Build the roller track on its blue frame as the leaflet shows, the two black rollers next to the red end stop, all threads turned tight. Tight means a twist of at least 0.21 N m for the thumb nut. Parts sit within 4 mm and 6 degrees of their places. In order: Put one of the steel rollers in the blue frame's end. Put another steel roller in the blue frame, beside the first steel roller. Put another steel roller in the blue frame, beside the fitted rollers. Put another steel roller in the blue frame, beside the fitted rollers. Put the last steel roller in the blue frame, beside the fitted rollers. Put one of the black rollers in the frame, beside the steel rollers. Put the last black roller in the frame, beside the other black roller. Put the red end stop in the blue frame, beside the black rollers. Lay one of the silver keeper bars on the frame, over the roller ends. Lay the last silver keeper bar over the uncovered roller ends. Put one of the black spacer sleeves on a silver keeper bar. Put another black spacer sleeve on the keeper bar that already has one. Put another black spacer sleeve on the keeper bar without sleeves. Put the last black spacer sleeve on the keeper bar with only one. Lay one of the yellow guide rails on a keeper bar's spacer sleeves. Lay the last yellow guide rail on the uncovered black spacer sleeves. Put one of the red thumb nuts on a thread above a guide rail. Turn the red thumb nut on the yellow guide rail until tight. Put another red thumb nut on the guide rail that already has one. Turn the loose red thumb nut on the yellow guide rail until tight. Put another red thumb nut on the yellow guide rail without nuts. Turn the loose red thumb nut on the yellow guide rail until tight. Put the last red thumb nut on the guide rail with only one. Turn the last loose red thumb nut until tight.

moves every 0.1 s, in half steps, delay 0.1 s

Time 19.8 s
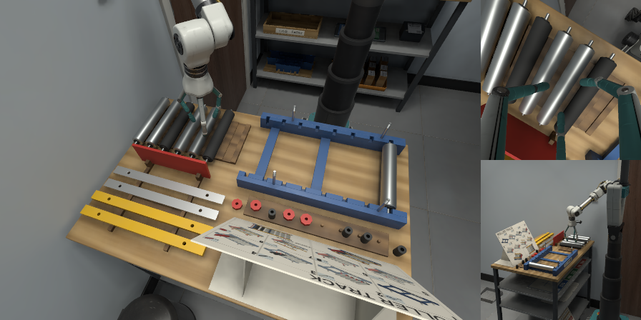C555 R459652395489599504594512468071t500468700i541524700m459524700e457527468

hold
hold
hold
hold
Rm499500500
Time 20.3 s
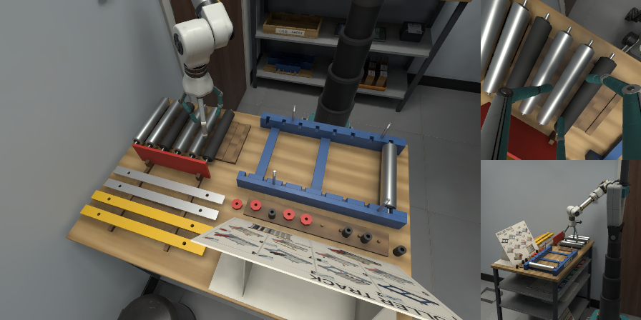C555 R459652395489599504594512468084t500475699i552530700m448530700e457527468

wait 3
R502516502
R502534504500502502500
R500546504
R498544504
R498538504
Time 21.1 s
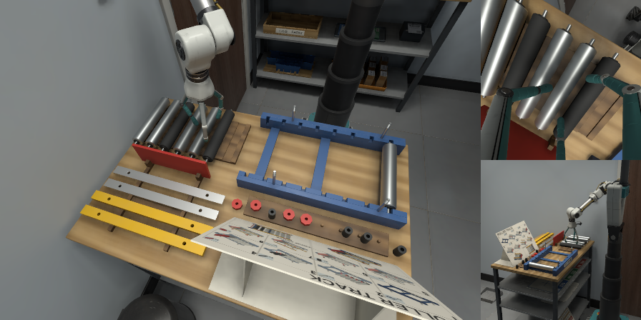C555 R459656396488599504594512467084t500475699i552530700m448530700e458529466

R500528504
R500516502
Ri500501500
Rt500497501i499502500
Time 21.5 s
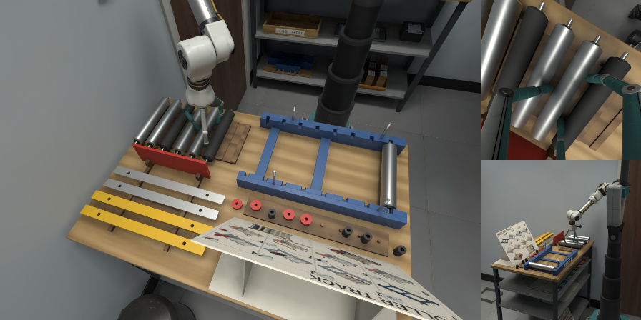C555 R458662396488599504594512467082t500477699i553529700m448530700e459532464

R502500502t500495502i499503500
Rt500493502i499504500
Rt500491502i499504500
Rt500490502i500502500
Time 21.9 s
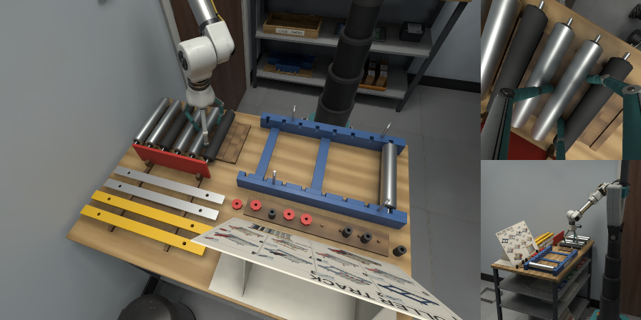C555 R458662396488599504594513467082t500477700i552531700m448530700e459532464

Rt500508501i490495500m510495500
Rt500515498i486492500
Ri488492499m507496500
Rm506494499
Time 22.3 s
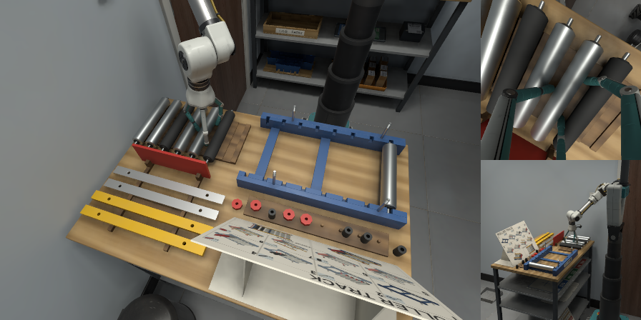C555 R458663396488599504594513467070t500481701i544528700m454528700e459532464

Ri497493500m508490499
Ri499494500m510486498
Ri500494500m511483498
Rm510481498
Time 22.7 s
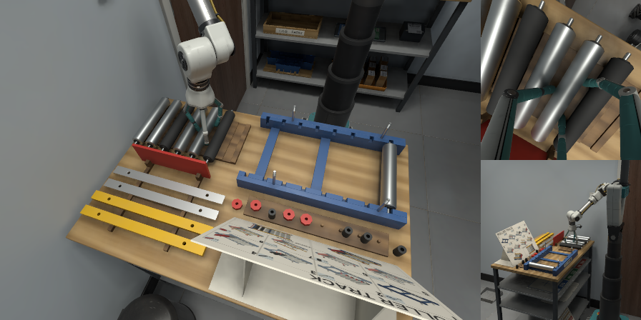C555 R458663396488599504594513467066t500482700i542527700m457527699e459532464

Ri500495500m509480499
R502496502500500500500
hold
hold
hold
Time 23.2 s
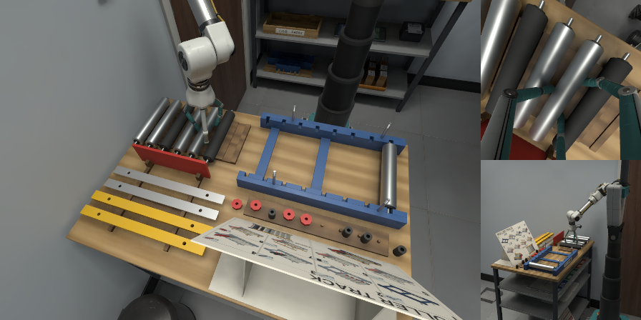C555 R458663396488599504594512468065t500480701i542526700m458524700e459532464

Rt500520494i491491500m509495500
Ri487487499m513493499
Ri486484498m517489498
Rt500518494i487480498m515483498
Ri489477497m511479497
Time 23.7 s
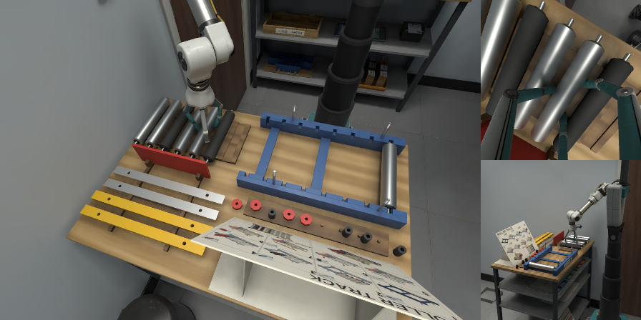C555 R458663396488599504594512467059t500483700i538527700m464527700e459532464

Rm508478497
Ri491478497m506480497
hold
hold
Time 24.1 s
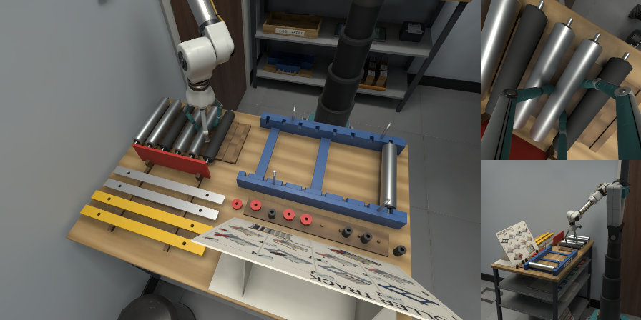C555 R458663396488599504594512467057t500480701i537523700m466524700e459532464

R500476502
R502450500
R510414497e488460523
R525392490
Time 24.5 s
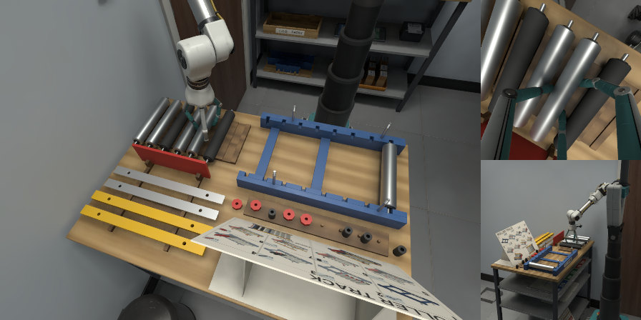C555 R458660396488599504594512467057t500478701i537521700m466523700e458531466

R556390479
R585406465500500498500
R613434451
R625458444e516492433
